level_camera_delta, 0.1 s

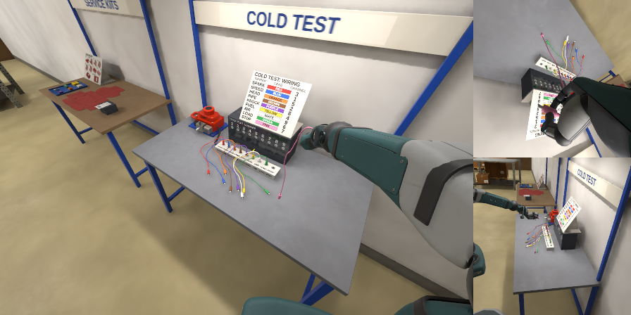R 284 379 541, 53 11 84, -58 77 27, 2, tips 18 34 106, 18 57 108, 7 45 62. Base. Head 15 43. Camera 864, 0 68 73, 100 0 0

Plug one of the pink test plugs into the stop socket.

R483496487504489487498t501509496i501492496m500500500 B500500500
